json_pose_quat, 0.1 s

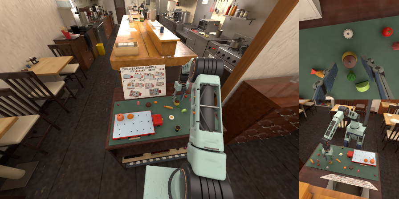R 650 -55 74, 0 -1 -100, 35 -94 1, 66. Base. Camera 0 142 707, 70 6 -71, 8 -100 0
{"arm": {"position": [0.650, -0.055, 0.074], "rotation": [0.003, 0.984, 0.180, 0.000], "gripper": 0.066}, "base": [0.000, 0.000, 0.000]}

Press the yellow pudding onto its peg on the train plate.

{"arm": {"position": [0.651, -0.056, 0.050], "rotation": [0.003, 0.984, 0.180, -0.001]}}
